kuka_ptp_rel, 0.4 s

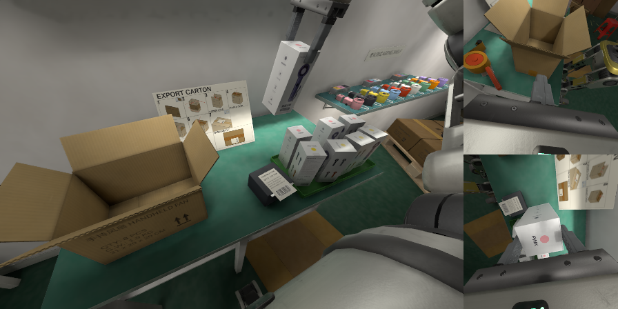R joints 125 60 -91 80 -76 112 -66, 448 -377 441, 15 7 -99, 99 -2 15, 73. L joints 68 77 -62 71 -42 96 -89, 424 395 275, 4 -82 -58, -100 -5 0, 0. Torso joints 425. Base. Head -26 44. Camera 114 -36 522, 65 -31 -70, -43 -90 0

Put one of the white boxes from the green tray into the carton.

R: PTP_REL {A1 0.77, A2 -10.00, A3 0.80, A4 2.91, A5 4.88, A6 -2.86, A7 13.10}
R: GRIP(71.5)
L: PTP_REL {A1 -0.05, A2 0.04, A3 -0.01, A4 0.06, A5 0.02, A6 -0.05, A7 -0.04}
L: GRIP(0.2)
